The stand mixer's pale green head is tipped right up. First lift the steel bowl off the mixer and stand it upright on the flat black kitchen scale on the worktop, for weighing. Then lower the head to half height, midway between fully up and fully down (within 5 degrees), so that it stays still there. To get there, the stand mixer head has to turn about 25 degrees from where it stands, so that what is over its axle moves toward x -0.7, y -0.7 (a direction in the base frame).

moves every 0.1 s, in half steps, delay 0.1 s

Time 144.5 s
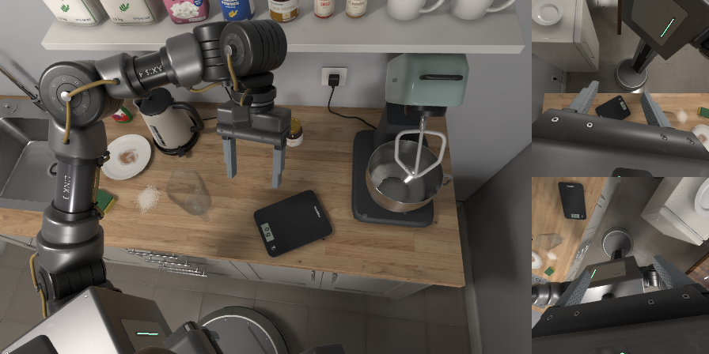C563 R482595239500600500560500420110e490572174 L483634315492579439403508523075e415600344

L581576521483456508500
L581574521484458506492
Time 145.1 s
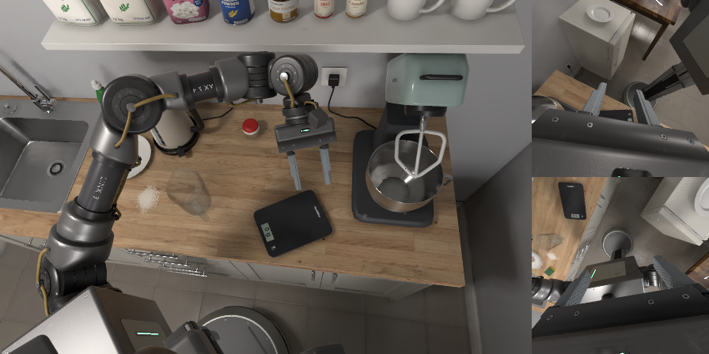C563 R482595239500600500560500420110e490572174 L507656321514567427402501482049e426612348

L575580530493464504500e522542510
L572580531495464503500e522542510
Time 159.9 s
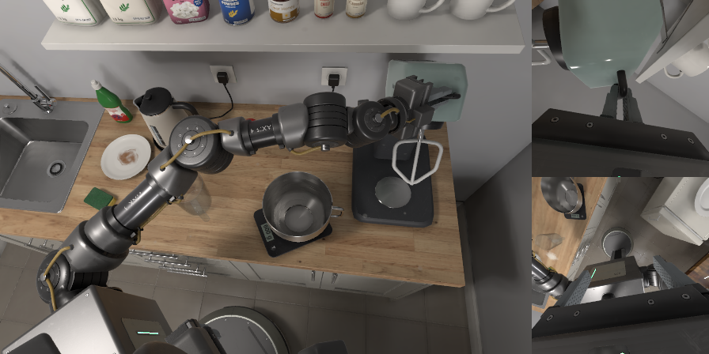C563 R483595239500600500560500420110e490572174 L575646361585524546506407537011e452632336

L495536455514502495500
L495538457514502495500
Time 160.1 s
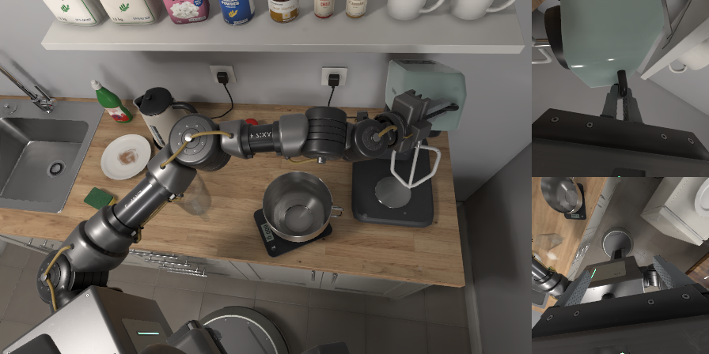C563 R483595239500600500560500420110e490572174 L574649357586520547505405532011e452634337

L496538460516502496500
L498538462516502496500
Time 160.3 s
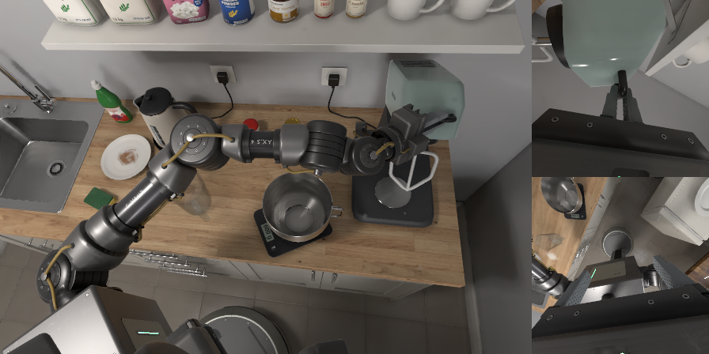C563 R483595239500600500560500420110e490572174 L574653353586517548504403526011e452635338

L496536466511500497500
L497530472509500496500
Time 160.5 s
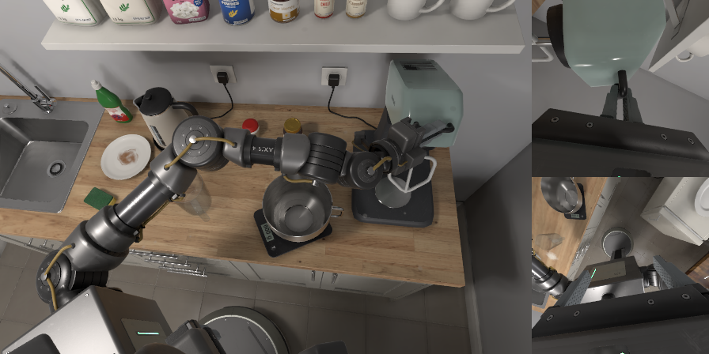C563 R483595239500600500560500420110e490572174 L573656351586514549504402522011e452636338

L499524479507502498500
L499512487
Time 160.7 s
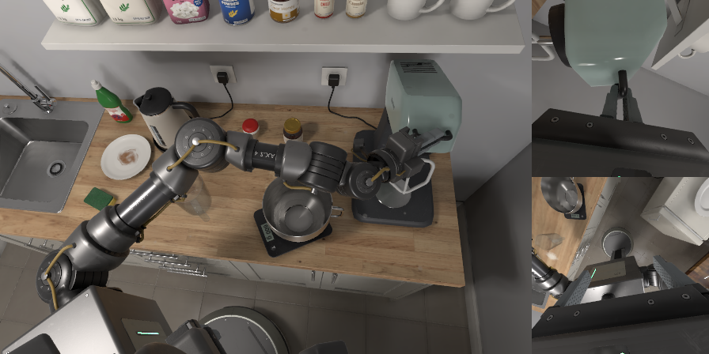C563 R483595239500600500560500420110e490572174 L573659348586512550503402518011e452638338

L500506494
hold
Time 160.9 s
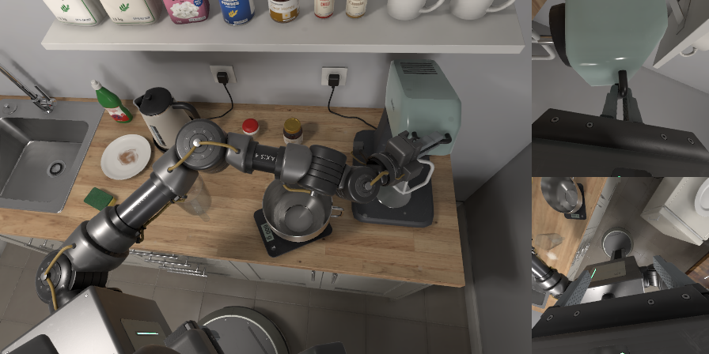C563 R482595239500600500560500420110e490572174 L573660347586512549503402517011e453638338

hold
L501500498500500500519
L498498499
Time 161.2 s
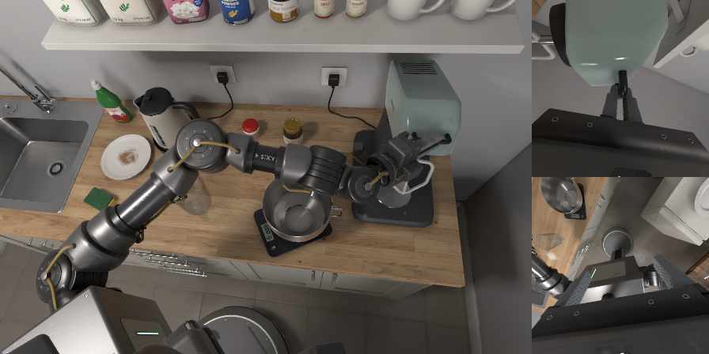C563 R482595239500600500560500420110e490572174 L573660347586512549503402517011e453638338

L487496493e493488504
L472492487500500500512
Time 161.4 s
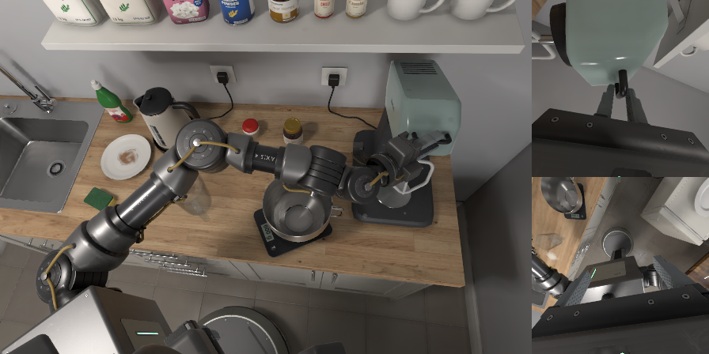C563 R483595239500600500560500420110e490572174 L572660347586512549503402517030e452637338

L455484476
L442478470500500500512
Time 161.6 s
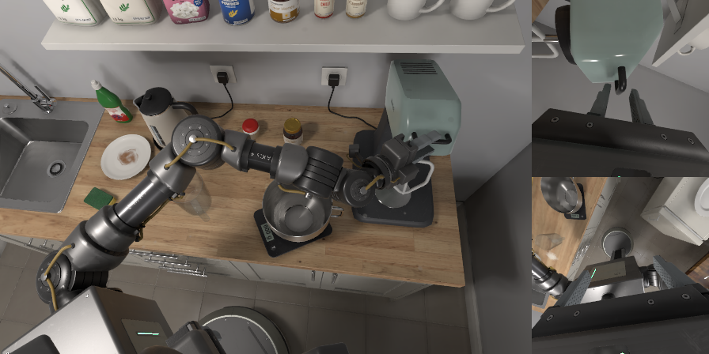C563 R483595239500600500560500420110e490572174 L568658344586512549503402517034e450636340

L438472467
L446468471500500500504e478480515
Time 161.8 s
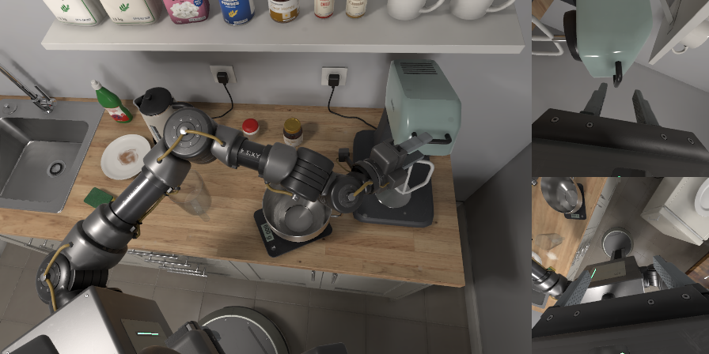C563 R482595239500600500560500420110e490572174 L561655341586511549503402517046e446634343

L460472477
L473480485
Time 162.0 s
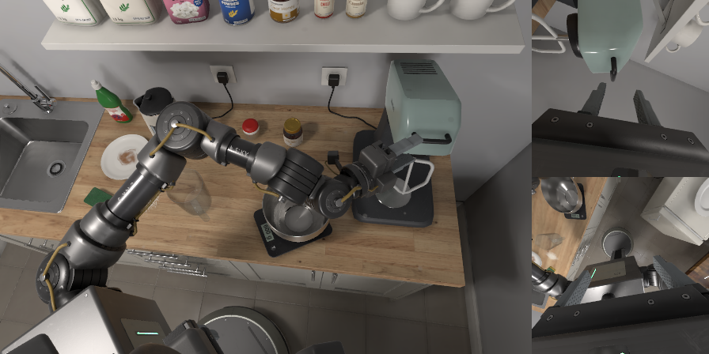C563 R482595239500600500560500420110e490572174 L557653338587511549503402517050e445633344

L487492493
hold
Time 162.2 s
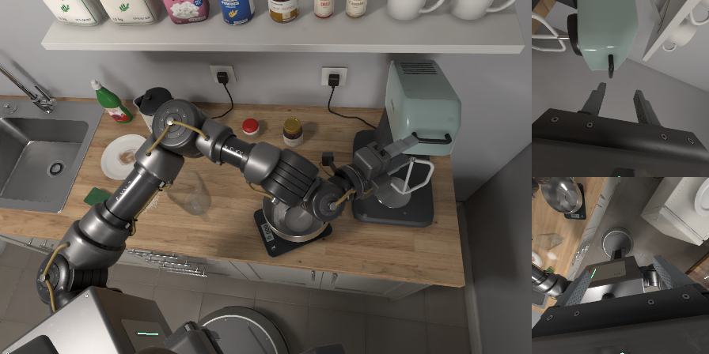C563 R482595239500600500560500420110e490572174 L555651337587511549503402517050e444632345

hold
hold
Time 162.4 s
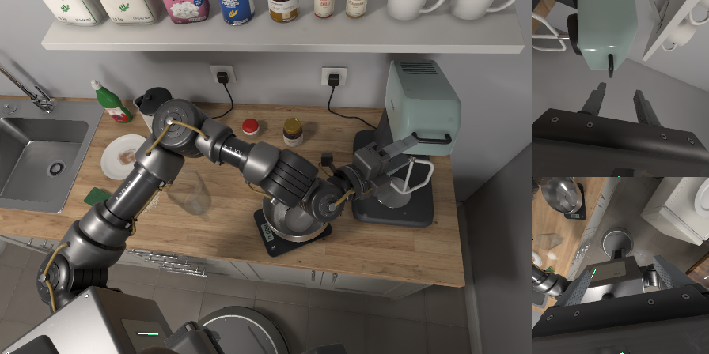C563 R482595239500600500560500420110e490572174 L555651337586512549503402517050e444632345

hold
L501498498
hold
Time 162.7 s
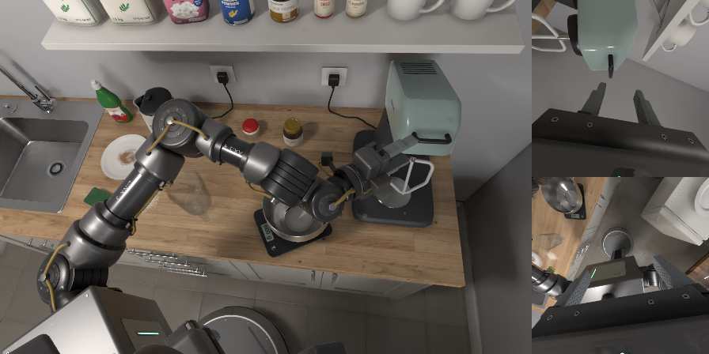C563 R482595239500600500560500420110e490572174 L555651337586512549503402517050e444632345

hold
hold
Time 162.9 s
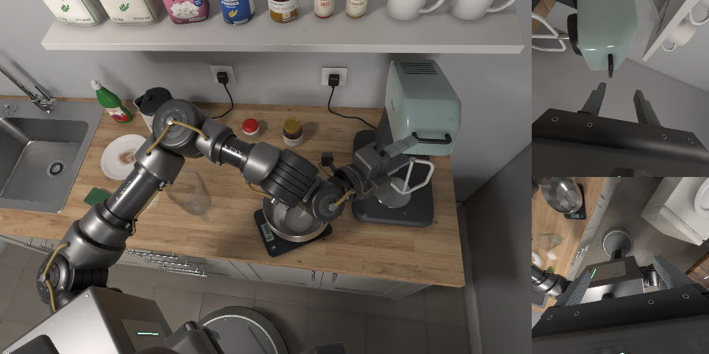C563 R482595239500600500560500420110e490572174 L555651337586512549503402517050e444632345

hold
hold
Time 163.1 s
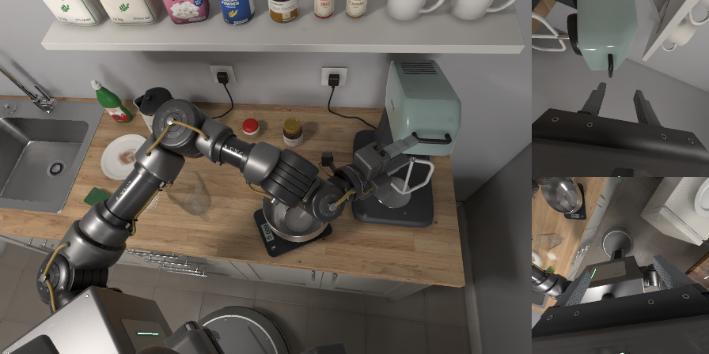C563 R482595239500600500560500420110e490572174 L555651337586512549503402517050e444632345

hold
hold
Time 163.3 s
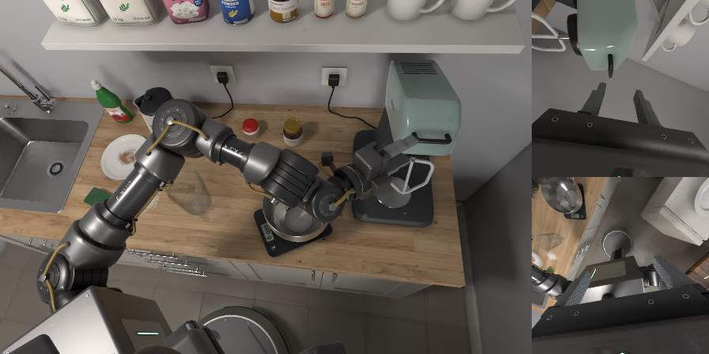C563 R482595239500600500560500420110e490572174 L555651337586512549503402517050e444632345

hold
hold
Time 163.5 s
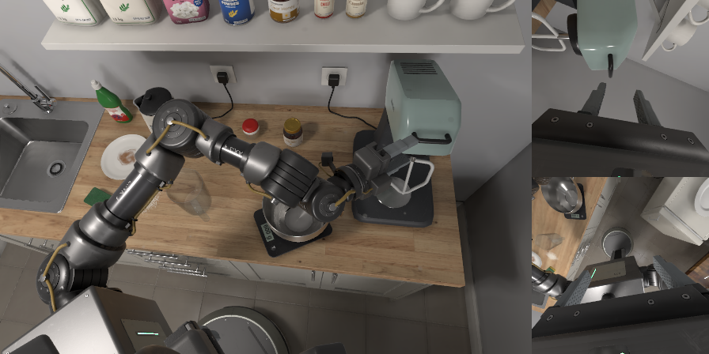C563 R482595239500600500560500420110e490572174 L555651337586512549503402517050e444632345

done
